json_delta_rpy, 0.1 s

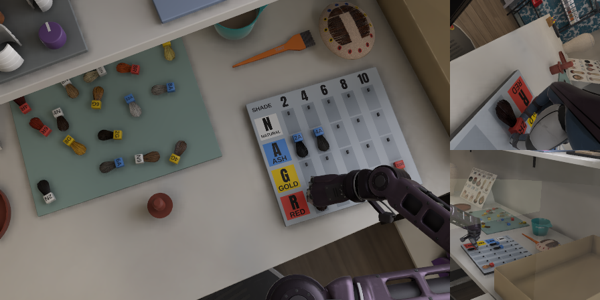R 214 -366 31, 32 -6 -95, 22 98 1, 10, tips 12 23 104, 13 53 106, 5 38 52, -8 35 47, -18 35 43. Base. Camera 177 -104 1130, 20 -12 -97, -52 -85 0

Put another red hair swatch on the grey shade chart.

{"arm": {"grip": 0.23, "thumb": {"thumb_x": 0.1, "thumb_y": -3.8, "thumb_z": 0.2}, "index": {"index_x": -0.1, "index_y": 5.7, "index_z": 0.2}, "middle": {"middle_x": 0.0, "middle_y": 0.0, "middle_z": 2.1}, "little": {"little_x": -0.3, "little_y": 0.0, "little_z": 1.1}}}
